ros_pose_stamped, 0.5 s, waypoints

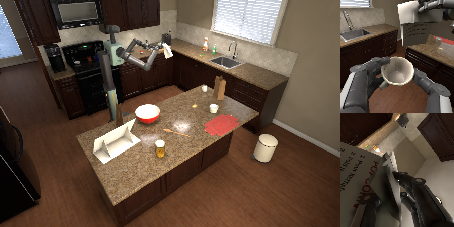R 723 -175 1440, 82 57 -1, -43 64 64, 1, tips 0 -9 143, 23 -4 145, 0 10 150, -23 -6 144. L 654 19 1327, 60 -71 -37, -77 -64 0, 55, tips 0 37 145, 23 -23 145, 0 -36 147, -23 -29 146. Base. Camera -839 -2615 2303, 46 66 -59, 82 -57 0
right_pose: {position: {x: 0.7232, y: -0.1749, z: 1.4398}, orientation: {x: 0.035, y: 0.711, z: 0.426, w: 0.559}}
right_gripper: {position: 0.0007}
right_thumb: {thumb_x: 0.0000, thumb_y: -0.0088, thumb_z: 0.1435}
right_index: {index_x: 0.0230, index_y: -0.0043, index_z: 0.1446}
right_middle: {middle_x: 0.0000, middle_y: 0.0096, middle_z: 0.1502}
right_ring: {ring_x: -0.0230, ring_y: -0.0060, ring_z: 0.1437}
left_pose: {position: {x: 0.6538, y: 0.0194, z: 1.3267}, orientation: {x: 0.750, y: -0.348, z: 0.509, w: 0.239}}
left_gripper: {position: 0.0552}
left_thumb: {thumb_x: 0.0000, thumb_y: 0.0374, thumb_z: 0.1445}
left_index: {index_x: 0.0230, index_y: -0.0234, index_z: 0.1454}
left_middle: {middle_x: 0.0000, middle_y: -0.0355, middle_z: 0.1470}
left_ring: {ring_x: -0.0230, ring_y: -0.0294, ring_z: 0.1463}
base: {forward: 0.0000, left: 0.0000, turn_left: 0.000}

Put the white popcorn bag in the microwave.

right_pose: {position: {x: 0.7218, y: -0.1735, z: 1.4405}, orientation: {x: 0.034, y: 0.711, z: 0.425, w: 0.559}}
right_gripper: {position: 0.0001}
right_thumb: {thumb_x: 0.0000, thumb_y: 0.0010, thumb_z: 0.1391}
right_index: {index_x: 0.0230, index_y: -0.0062, index_z: 0.1437}
right_middle: {middle_x: 0.0000, middle_y: -0.0068, middle_z: 0.1431}
right_ring: {ring_x: -0.0230, ring_y: -0.0070, ring_z: 0.1430}
left_pose: {position: {x: 0.6528, y: 0.0210, z: 1.3274}, orientation: {x: 0.750, y: -0.348, z: 0.509, w: 0.239}}
left_gripper: {position: 0.0407}
left_thumb: {thumb_x: 0.0000, thumb_y: 0.0272, thumb_z: 0.1429}
left_index: {index_x: 0.0230, index_y: -0.0233, index_z: 0.1454}
left_middle: {middle_x: 0.0000, middle_y: -0.0239, middle_z: 0.1451}
left_ring: {ring_x: -0.0230, ring_y: -0.0230, ring_z: 0.1452}
base: {forward: 0.0751, left: 0.0655, turn_left: 0.175}
